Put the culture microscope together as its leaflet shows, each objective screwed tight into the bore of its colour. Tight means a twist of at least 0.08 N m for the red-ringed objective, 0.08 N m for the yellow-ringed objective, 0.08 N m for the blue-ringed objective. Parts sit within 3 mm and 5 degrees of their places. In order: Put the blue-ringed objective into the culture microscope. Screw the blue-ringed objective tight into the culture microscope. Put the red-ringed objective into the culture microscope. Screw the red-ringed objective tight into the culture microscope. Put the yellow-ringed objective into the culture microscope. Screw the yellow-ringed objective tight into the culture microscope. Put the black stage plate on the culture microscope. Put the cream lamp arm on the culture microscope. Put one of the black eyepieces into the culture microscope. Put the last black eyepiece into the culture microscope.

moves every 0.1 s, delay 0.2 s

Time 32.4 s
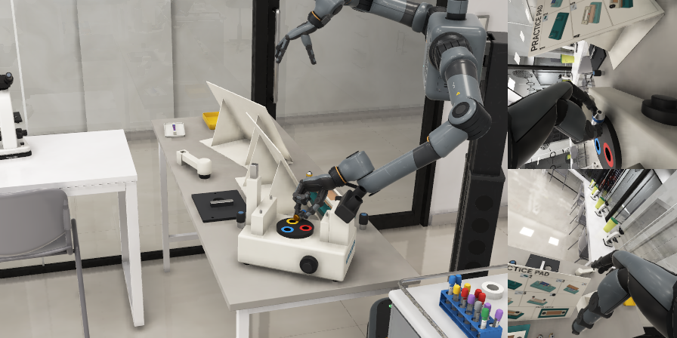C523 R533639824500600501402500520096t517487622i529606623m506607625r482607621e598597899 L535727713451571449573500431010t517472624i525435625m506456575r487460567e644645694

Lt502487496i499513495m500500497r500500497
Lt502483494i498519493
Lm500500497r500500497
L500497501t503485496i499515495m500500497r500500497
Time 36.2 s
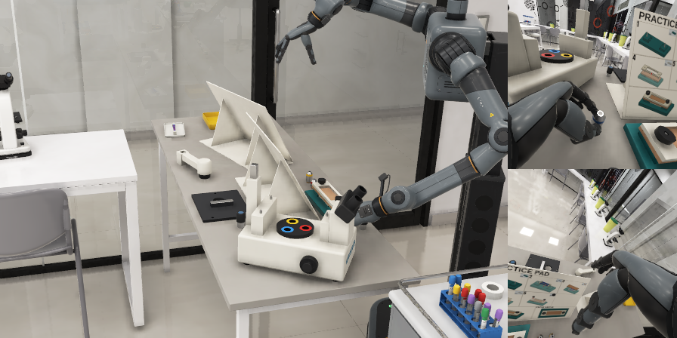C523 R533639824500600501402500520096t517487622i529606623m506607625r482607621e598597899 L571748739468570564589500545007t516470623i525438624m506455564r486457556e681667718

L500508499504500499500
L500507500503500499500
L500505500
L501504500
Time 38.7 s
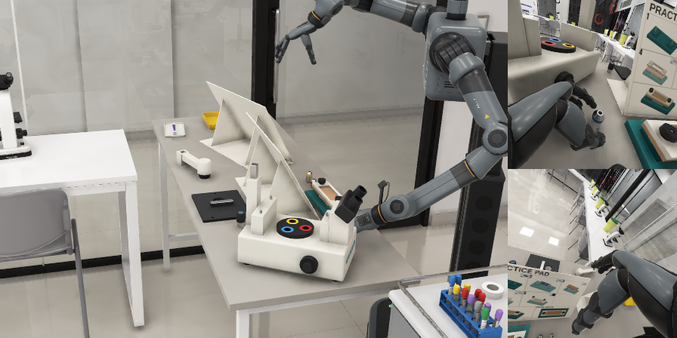C523 R533639824500600501402500520096t517487622i529606623m506607625r482607621e598597899 L571753739469566569589495545031t516487623i526421625m506456574r487460566e677669716

L501475499499499499500
L501470500497497497500
L500473502494494494500
L499482504491490490500e511494501
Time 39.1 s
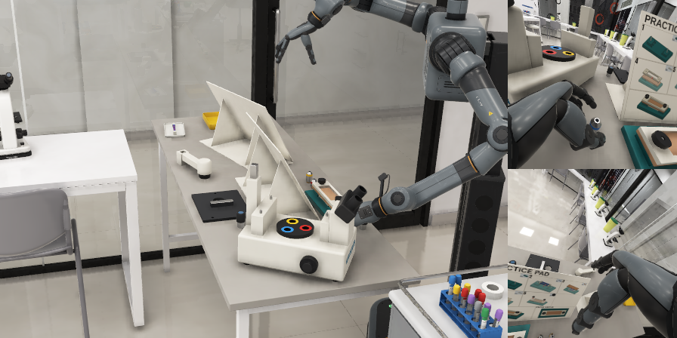C523 R533639824500600501402500520096t517487622i529606623m506607625r482607621e598597899 L571744739469568567588494547031t516487623i526421625m506456575r487460566e681663714

L499489504488488488500
L499492504487487488500
L499493504487487487500
L498493505487487487500
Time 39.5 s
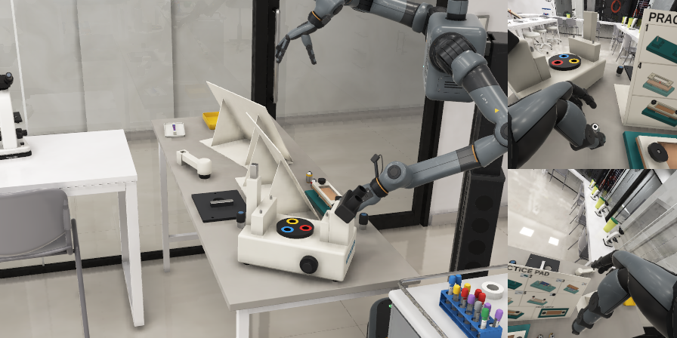C523 R533639824500600501402500520096t517487622i529606623m506607625r482607621e598597899 L570739740471582549578490562031t516487623i526421625m506456575r487460566e684663715

L498493506487487487500
L498494505488487487500
L498495505488487487500
L498495506487487487500
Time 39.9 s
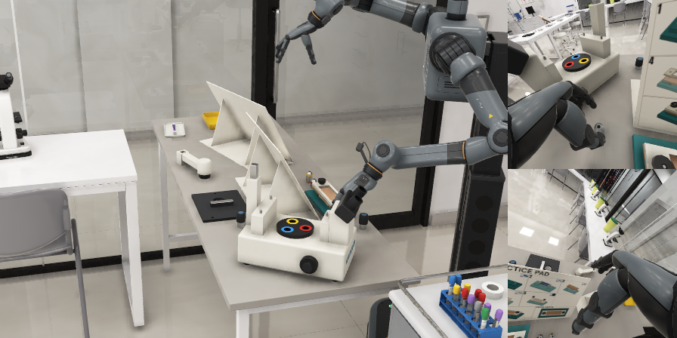C523 R533639824500600501402500520096t517487622i529606623m506607625r482607621e598597899 L570736741480594527561491578031t516487623i526421625m506456575r487460566e679670719

L498495506487487487500e467523514
L498496505488488487500
L498500504490491489500
L498505504494494493500
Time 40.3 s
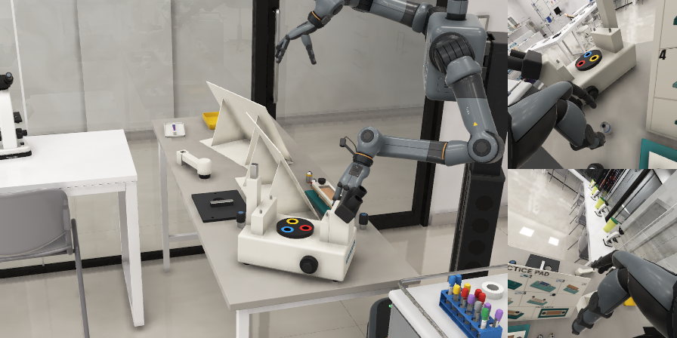C523 R533639824500600501402500520096t517487622i529606623m506607625r482607621e598597899 L570733742493600506543497590031t516487623i526421625m506456575r487460566e666680725

L499507502497497496500
hold
hold
hold
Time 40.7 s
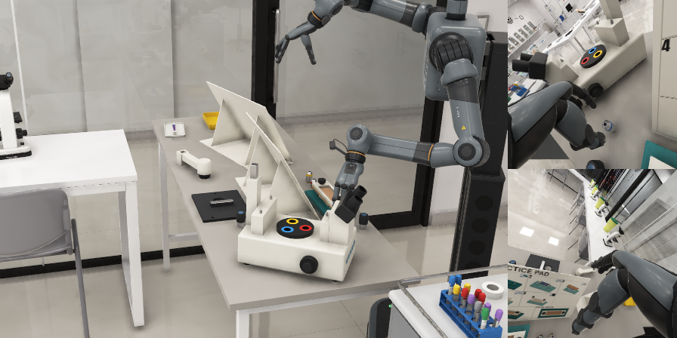C523 R533639824500600501402500520096t517487622i529606623m506607625r482607621e598597899 L569735742500600500537500593031t516487623i526421625m506456575r487460566e661683728

hold
Li500499501
Lt500506501i501492501m500499511
Lt500515501i501486501m500485534
Lt500522499i502478499m500463546
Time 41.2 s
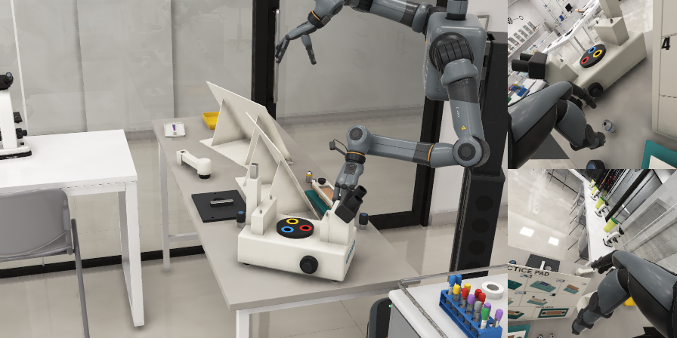C523 R533639824500600501402500520096t517487622i529606623m506607625r482607621e598597899 L569735742500600500538500593037t516490624i527416626m506457581r487460566e661683728

Lt501520497i502480497m500442537
Lm500455517
Lt500506499m500473502
Lm500487499
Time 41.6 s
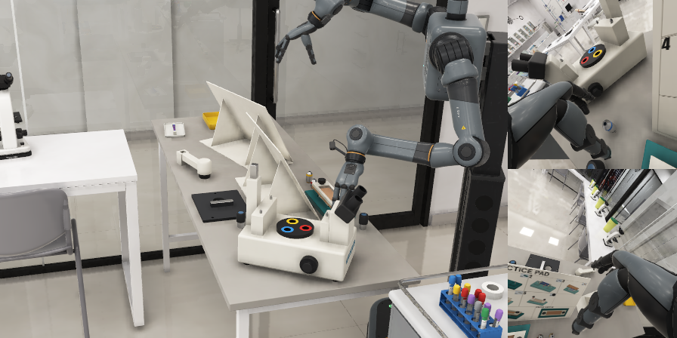C523 R533639824500600501402500520096t517487622i529606623m506607625r482607621e598597899 L569735742500600500538500593092t517510622i529397624m506406625r487460566e661683728

Lt500501500
hold
hold
hold
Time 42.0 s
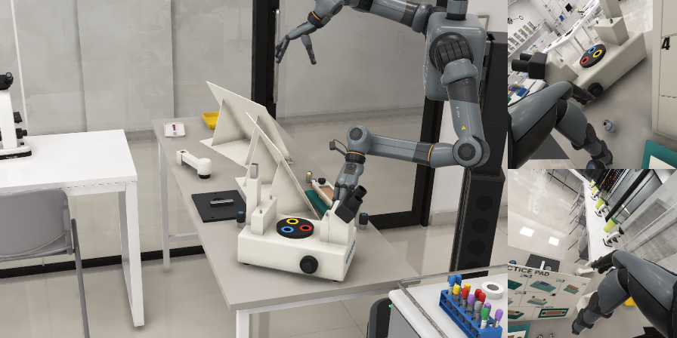C523 R533639824500600501402500520096t517487622i529606623m506607625r482607621e598597899 L569735742500600500538500593096t517513622i529397625m506393624r487460566e661683728

hold
Lt500488502i500503500m500506500
Lt500482502i499509500m500512500
Lt500483501i499510499m500513500
Lt500488500i499507499m500512500
Lt500495500i499507499m500512500
Lt500496500m500505500
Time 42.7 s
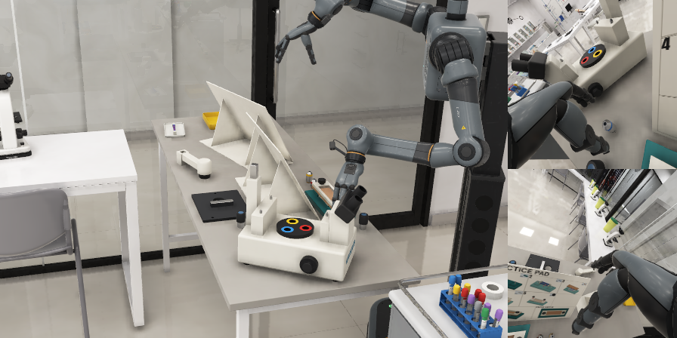C523 R533639824500600501402500520096t517487622i529606623m506607625r482607621e598597899 L569735742500600500538500593070t517495624i528409625m506406624r487460566e661683728

Lm500505500
Lt500497500i500499500m500501500
Lt500492500i500502500m500503500r500500499
Lt500499500i500501500m500501500r500500501
L500501500t500495500i500505500m500503500r500500499
